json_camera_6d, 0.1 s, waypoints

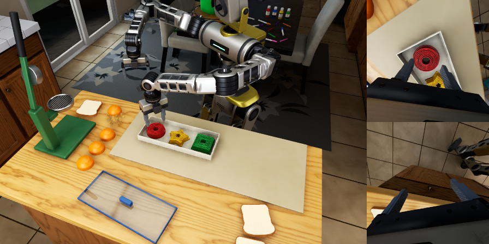R -246 -243 1436, 0 72 69, 99 -8 8, 110. L -123 -7 1192, 1 72 69, 86 -35 36, 66. Base. Camera 1843, -1 -72 -69
{"right": {"position": [-0.246, -0.243, 1.436], "rotation": [-0.115, -0.688, 0.717, 0.993, -0.083, 0.079], "gripper": 0.110}, "left": {"position": [-0.123, -0.007, 1.192], "rotation": [-0.502, -0.596, 0.626, 0.865, -0.353, 0.357], "gripper": 0.066}, "base": [0.000, 0.000, 0.000]}

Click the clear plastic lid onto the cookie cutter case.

{"right": {"position": [-0.246, -0.243, 1.436], "rotation": [-0.114, -0.684, 0.720, 0.993, -0.086, 0.076], "gripper": 0.110}, "left": {"position": [-0.122, -0.007, 1.192], "rotation": [-0.509, -0.596, 0.621, 0.861, -0.359, 0.361], "gripper": 0.066}, "base": [0.000, 0.000, -0.059]}
